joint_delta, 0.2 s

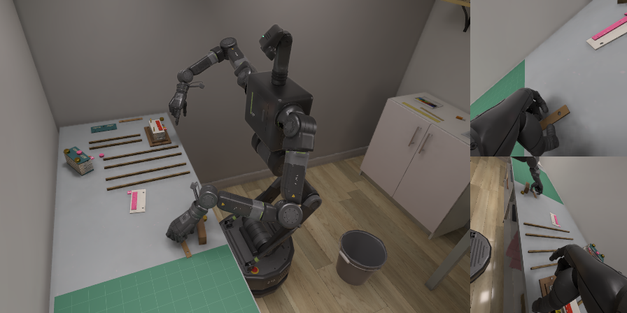R joints 39 102 -56 118 118 -41 -47, 323 -382 967, 0 0 -100, 64 77 0, 59, tips 15 -4 124, 15 97 125, 6 43 74, -10 40 66, -22 39 59. L joints 19 33 -23 102 19 -73 32, 498 266 828, 1 1 -100, -100 -8 -1, 13, tips 17 -27 107, 17 -67 108, 6 -43 74, -10 -40 66, -21 -39 60. Torso joints 337. Base. Camera 653 1018 1811, -34 -72 -61, -92 39 6

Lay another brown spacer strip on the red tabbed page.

Rt500500500i500500500m500500500r500500500l500500500 L489495497483490525500500t500500500i499500500m500500500r500500499l500500499 B500500500
